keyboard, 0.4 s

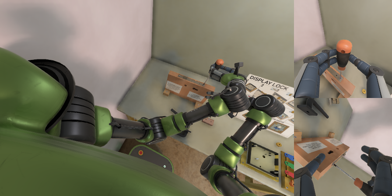R 355 593 329, -78 41 47, -56 -79 -24, 90, tips 0 -54 145, 12 53 147, -12 53 146. L 354 460 425, -14 33 93, 99 1 15, 25, tips 0 21 144, 12 -21 146, -12 -21 146. Base. Camera 825, 0 88 48, 100 0 0

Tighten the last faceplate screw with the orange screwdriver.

R> a1 x1 L> a5 f1 w1 e32 x15
